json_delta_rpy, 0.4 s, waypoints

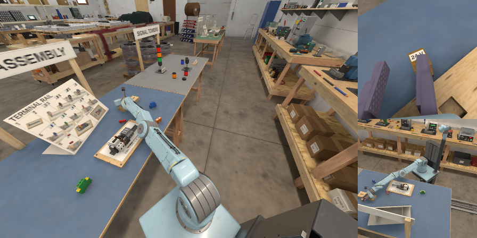R 979 -38 914, 97 -4 -25, -4 -100 2, 34. Base. Camera 5 133 1467, 58 -46 -67, -62 -78 0

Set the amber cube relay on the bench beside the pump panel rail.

{"arm": {"position": {"x": -5.1, "y": -1.6, "z": -1.5}, "rotation": {"roll": 0.9, "pitch": 5.1, "yaw": -0.7}}}
